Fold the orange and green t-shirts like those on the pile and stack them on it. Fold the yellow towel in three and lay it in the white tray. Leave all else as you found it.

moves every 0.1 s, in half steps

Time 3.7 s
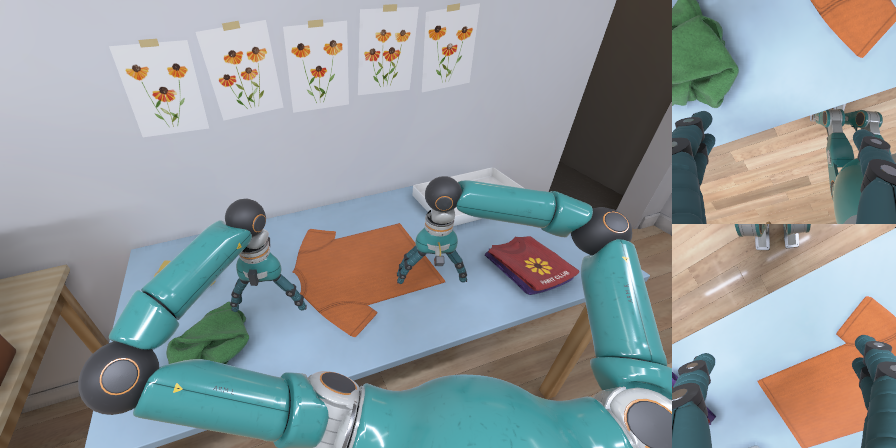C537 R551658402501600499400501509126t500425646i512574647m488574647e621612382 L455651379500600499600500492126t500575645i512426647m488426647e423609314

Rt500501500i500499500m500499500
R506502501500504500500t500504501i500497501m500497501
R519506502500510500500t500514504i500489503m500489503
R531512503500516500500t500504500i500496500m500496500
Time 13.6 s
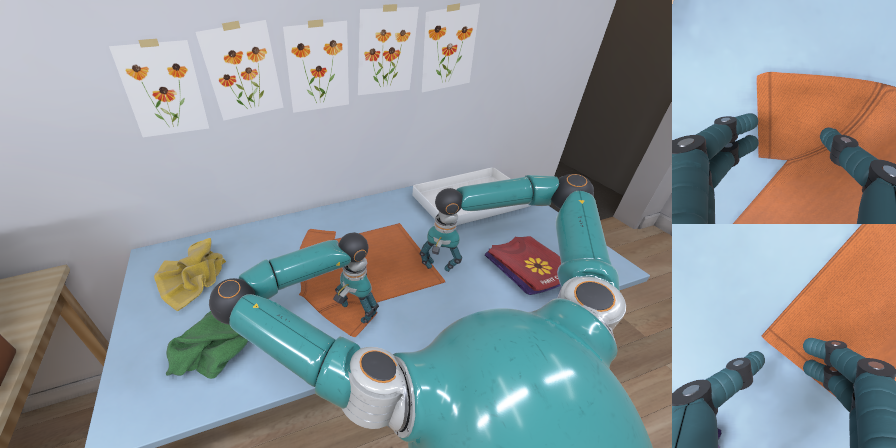C537 R570695449501600500411501545035t500473645i512526646m488526646e644628442 L504698411500600500423500564058t500543646i512468647m488468647e440638371

R498536500 L496526499t500489500i500505500m500505500
R498534500 L496522499t500488500
R498532500500502502500 L496520499t500496499i500505499m500505499
R498528500 L498518498t500487496i500512497m500512497
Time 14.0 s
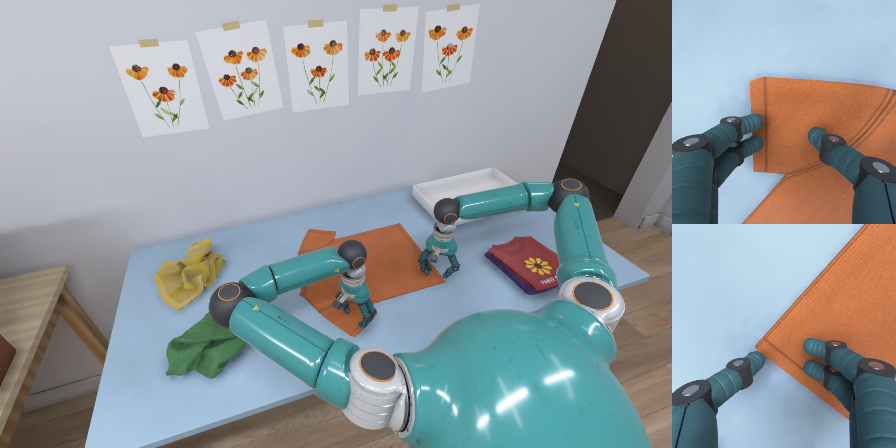C537 R570704449500600500411500546035t500473645i512526646m488526646e643632443 L503704410500600500423500564040t500531646i512474646m488474646e440641371

R498518502 L498512500t500497500i500500499m500500499
R498510500 L500506500i500497501m500497501
R500502500 L500502500
Lt500501500
Li500499500m500499500
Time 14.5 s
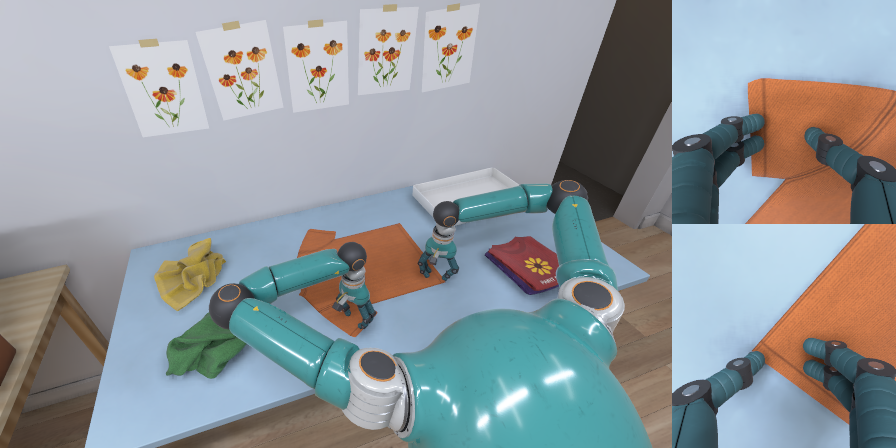C537 R569705449500600500411500546035t500473645i512526646m488526646e643634443 L503705410500600500423500564038t500528645i512473647m488473647e440642371

hold
R500502500 L500502500
R500506500 L500506500
R500508500 L500506500
R500506500 L500506500
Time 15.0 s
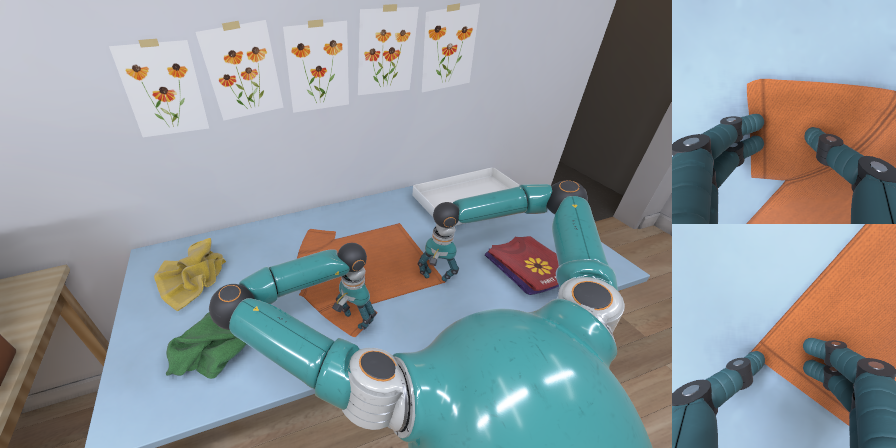C537 R569706449500600500411500546035t500473645i512526646m488526646e643634443 L503706411500600500423500564038t500528645i512473646m488473647e440642371

R500506500 L500506500
R500508500 L500506500
hold
Lt500498500i500501500m500501500
R498506502t500508498i500494499m500494499 L498506502t500492498i500506499m500506499
R497506503t500518495i500487497m500487497 L497506503t500482495i500513497m500514497
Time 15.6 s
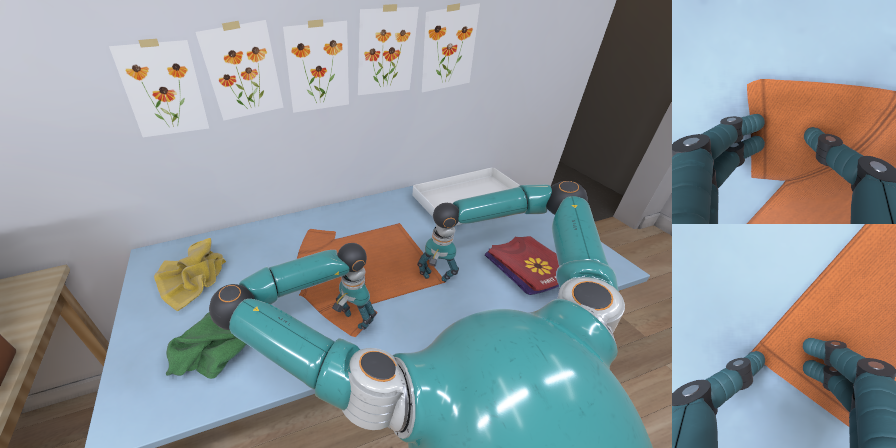C537 R569707449500600500411500546033t500475645i512525646m488525646e643634444 L503706411500600501423500564034t500526645i512475646m488475646e440642371

R497506503t500528488i500479493m500479493 L495506503t500472488i500522493m500522492
R496504501t500528486i500477491m500477491 L495504503t500472486i500523491m500524491
R496504501t500516492i500484494m500484494 L497502503t500483493i500516495m500516495
R496504501t500507498i500490498m500492498 L497502503t500495500i500507499m500507499
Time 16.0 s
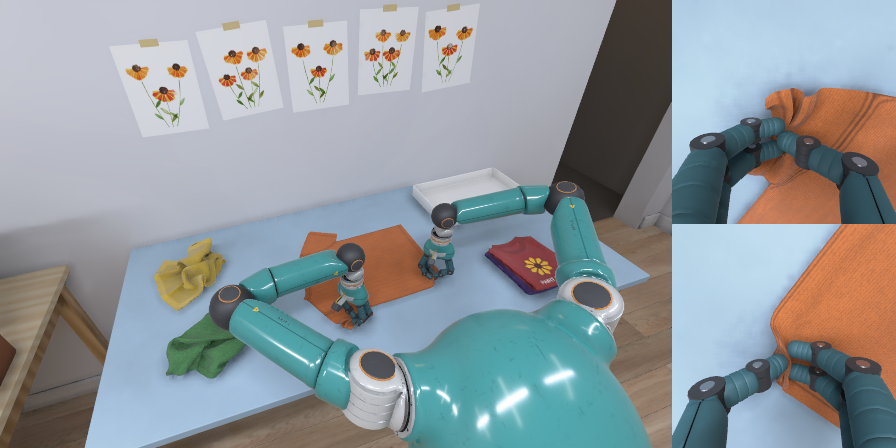C537 R568707450500600500411500546000t500495638i512511642m488509642e642635444 L502707411500600500423500564000t500503636i512493641m488493641e439642371

R497504503t500503501i500494500m500496500 L495504503t500501503i500502501m500502501
R497506503 L495506503t500503503i500501501m500501501
R497506503m500495499 L495506503t500505504i500498502m500499502
R495508503t500506498i500495499m500495499 L495506503t500512506i500492504m500493504
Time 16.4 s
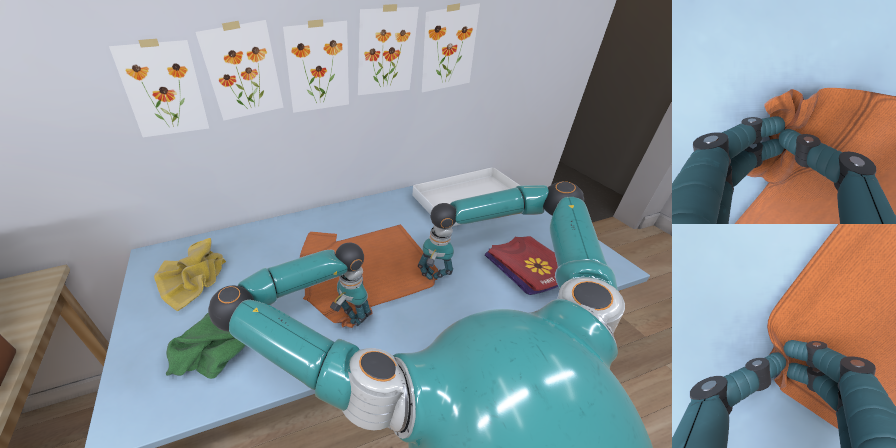C537 R568707450500600500411500546000t500493641i512508643m488509643e641635444 L501707412500600501424500565000t500504640i512493643m488493643e439642370

R495508503t500506498 L495506505t500512506i500492504m500492504
R495506503t500509497i500493498m500493498 L493506506m500494503
R495506503t500515492i500488495m500488495 Lt500497500i500501501m500501500
Rt500519489i500485493m500485493 L495508503t500487495i500508497m500509497
